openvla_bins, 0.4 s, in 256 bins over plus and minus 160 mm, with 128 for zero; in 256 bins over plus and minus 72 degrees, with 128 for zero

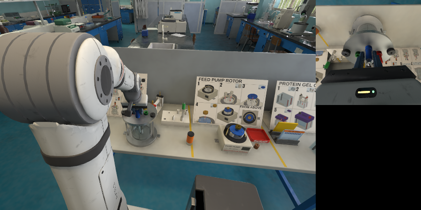R -100 33 727, 1 52 86, -100 -3 3, 25. Base. Head -80 37. Camera 1458, 0 -80 -60

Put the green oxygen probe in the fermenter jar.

132 103 111 128 128 128 57 128 128 128 128 128
